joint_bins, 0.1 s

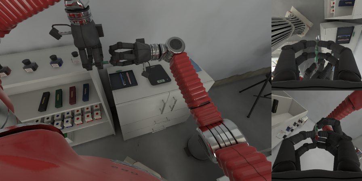R joints 50 -16 -42 68 108 -79 -106, 361 291 1234, -60 80 -1, -51 -37 77, 4, tips 18 -10 131, 18 10 131, -18 8 131, -18 -8 131. L joints 80 74 -55 134 -75 109 98, 321 321 1213, 1 -1 -100, 79 61 0, 3, tips 19 10 130, 18 -9 130, -18 -10 130, -18 10 130. Torso joints 570. Camera 83 36 1489, 56 30 -77, 47 -88 0

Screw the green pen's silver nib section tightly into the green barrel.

128 128 128 128 128 128 130 3 128 131 127 128 125 128 128 130 127 128 126 127 128 128 128 128 128 128 128 1 128 128 128 128 128 128 128 128 128 128 128 128 128
